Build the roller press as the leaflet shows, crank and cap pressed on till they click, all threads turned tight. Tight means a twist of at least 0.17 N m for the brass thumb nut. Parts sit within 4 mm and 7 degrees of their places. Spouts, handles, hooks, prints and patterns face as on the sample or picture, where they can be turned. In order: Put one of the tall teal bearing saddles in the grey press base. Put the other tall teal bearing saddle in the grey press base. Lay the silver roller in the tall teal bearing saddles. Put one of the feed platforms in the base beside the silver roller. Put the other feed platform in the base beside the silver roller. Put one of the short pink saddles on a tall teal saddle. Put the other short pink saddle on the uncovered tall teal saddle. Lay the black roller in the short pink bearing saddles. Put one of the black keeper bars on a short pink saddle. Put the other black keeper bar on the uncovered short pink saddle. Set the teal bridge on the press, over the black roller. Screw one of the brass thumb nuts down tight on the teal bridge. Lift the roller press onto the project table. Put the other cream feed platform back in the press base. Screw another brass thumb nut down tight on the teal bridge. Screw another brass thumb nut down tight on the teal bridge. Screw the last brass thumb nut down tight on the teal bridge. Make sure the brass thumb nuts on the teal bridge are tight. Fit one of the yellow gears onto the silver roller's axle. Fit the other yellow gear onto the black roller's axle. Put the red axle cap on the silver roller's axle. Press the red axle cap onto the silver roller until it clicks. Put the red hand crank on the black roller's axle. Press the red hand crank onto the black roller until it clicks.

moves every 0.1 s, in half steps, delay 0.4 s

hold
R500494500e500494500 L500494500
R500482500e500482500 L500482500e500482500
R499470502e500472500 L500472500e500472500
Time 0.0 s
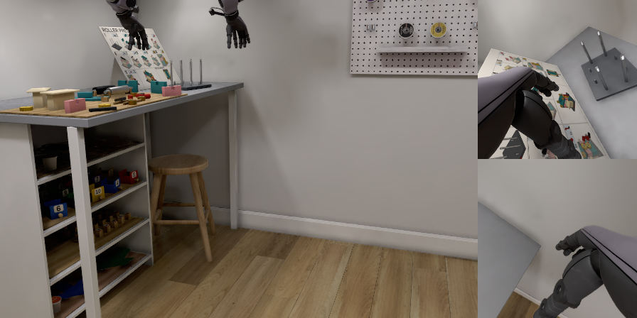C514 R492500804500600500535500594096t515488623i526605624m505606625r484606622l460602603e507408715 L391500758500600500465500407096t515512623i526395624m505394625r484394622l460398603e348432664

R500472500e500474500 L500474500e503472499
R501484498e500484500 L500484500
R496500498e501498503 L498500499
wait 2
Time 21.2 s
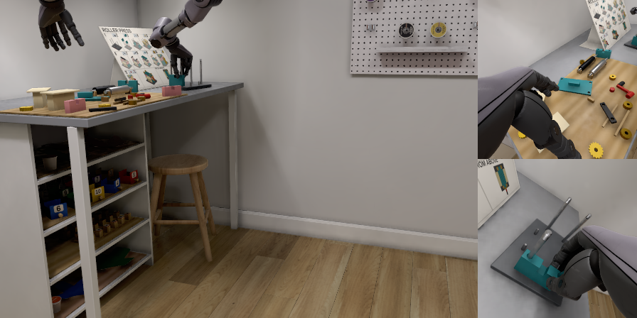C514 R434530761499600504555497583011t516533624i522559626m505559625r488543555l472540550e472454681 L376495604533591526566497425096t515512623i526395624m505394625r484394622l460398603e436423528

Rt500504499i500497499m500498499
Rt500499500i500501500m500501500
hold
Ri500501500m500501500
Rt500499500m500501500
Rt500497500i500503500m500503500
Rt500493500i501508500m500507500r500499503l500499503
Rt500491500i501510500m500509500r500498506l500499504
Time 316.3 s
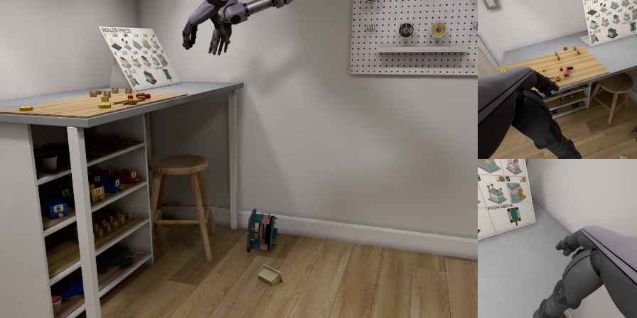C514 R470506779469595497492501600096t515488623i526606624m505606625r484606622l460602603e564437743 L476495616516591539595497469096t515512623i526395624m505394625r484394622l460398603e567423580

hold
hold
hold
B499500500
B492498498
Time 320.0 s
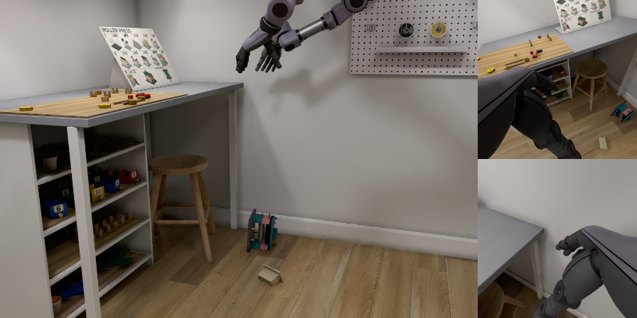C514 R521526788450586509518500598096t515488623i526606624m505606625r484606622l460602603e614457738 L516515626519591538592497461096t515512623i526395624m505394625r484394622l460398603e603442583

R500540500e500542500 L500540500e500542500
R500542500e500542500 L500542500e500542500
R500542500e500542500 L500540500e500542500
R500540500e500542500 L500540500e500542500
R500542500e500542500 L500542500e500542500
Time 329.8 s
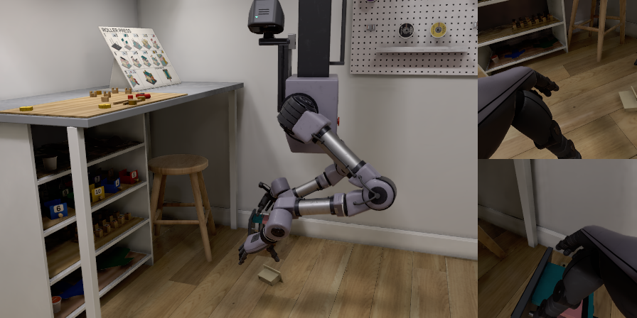C514 R521697788450586509518500598096t515488623i526606624m505606625r484606622l460602603e612625737 L516680626519591538592497461096t515512623i526395624m505394625r484394622l460398603e604607582

R502512501
R502512501
R500510500
R500510500
R500512500
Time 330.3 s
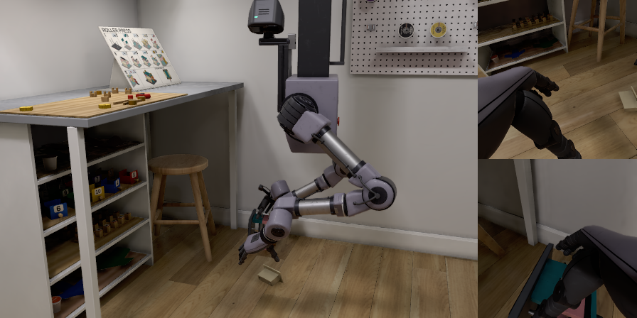C514 R521700789450586509518500598096t515488623i526606624m505606625r484606622l460602603e611626737 L516680626519591538592497461096t515512623i526395624m505394625r484394622l460398603e604607583

R500512500
R500512500
R500512500
R500512500
R500512500
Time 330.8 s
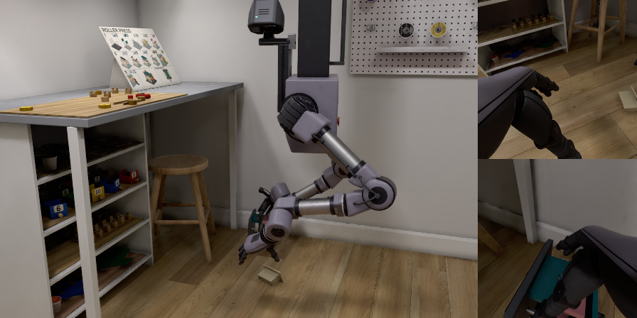C514 R521703789450586509518500598096t515488623i526606624m505606625r484606622l460602603e609626736 L516680626519591538592497461096t515512623i526395624m505394625r484394622l460398603e604607583

R500512500
R500512500
R501512498
R499512497499500502500
R500514496
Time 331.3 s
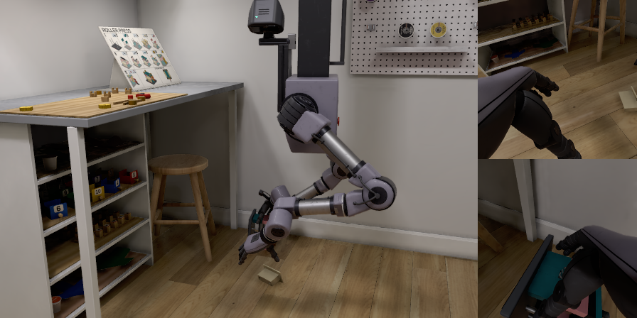C514 R521706789450586509518500598096t515488623i526606624m505606625r484606622l460602603e608627736 L516680626519591538592497461096t515512623i526395624m505394625r484394622l460398603e604607583

R500514496
R498500495
hold
hold
Rl501498501
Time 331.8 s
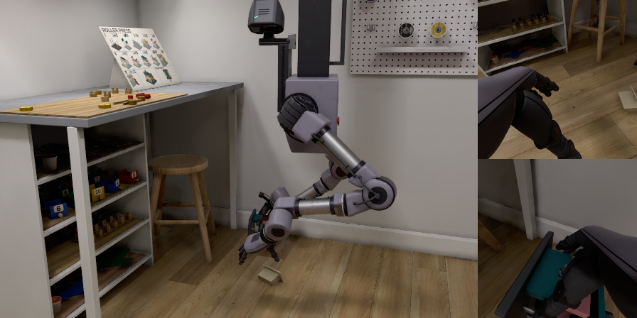C514 R522709789450586509518500598096t515488623i526606624m505606625r484606622l460603602e607628736 L516680627519591538592497461096t515512623i526395624m505394625r484394622l460398603e604607583

hold
Rl501498501
R500500496500502500500
R502500496498502495500
R504502496497502487500
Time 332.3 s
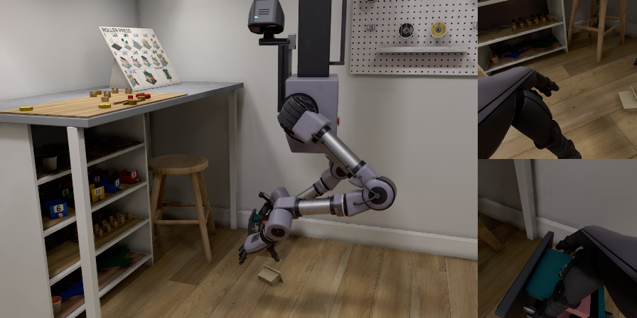C514 R521709789450586509518500598096t515488623i526606624m505606625r484606622l460602603e607628736 L516680627519591538592497461096t515512623i526395624m505394625r484394622l460398603e604607582

R504502496495502482500
R506504496495502479500l500498501
R505506498495502482500
R503508499497502487500
R503510499498502490500
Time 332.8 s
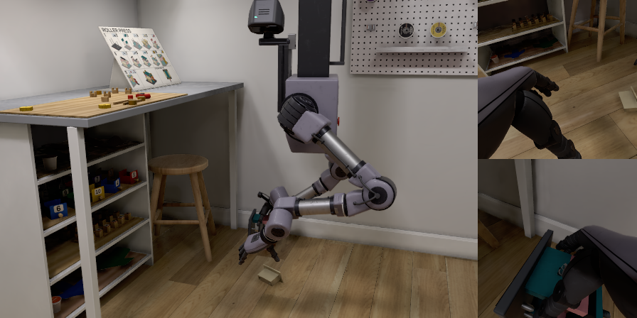C514 R522709789455589508518500598096t515488623i526606624m505606625r484606622l460602603e606628736 L516680627519591538592497461096t515512623i526395624m505394625r484394622l460398603e604607582

R504508497499500493500
R502506496500500496500
hold
R499504497
Rl500498501
